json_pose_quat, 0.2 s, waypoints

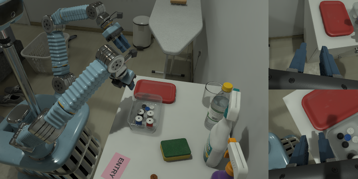R 511 -22 95, 16 47 -87, 95 -32 -1, 25. L 443 215 126, 69 -22 -69, -30 -95 0, 31. Camera 667 -674 672, -15 73 -67, 98 20 1
{"right": {"position": [0.511, -0.022, 0.095], "rotation": [0.151, -0.787, -0.562, -0.206], "gripper": 0.025}, "left": {"position": [0.443, 0.215, 0.126], "rotation": [0.061, 0.910, -0.139, 0.387], "gripper": 0.031}}

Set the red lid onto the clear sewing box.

{"right": {"position": [0.521, 0.019, 0.076], "rotation": [0.168, -0.742, -0.618, -0.200]}, "left": {"position": [0.432, 0.240, 0.129], "rotation": [0.052, 0.916, -0.119, 0.379]}}
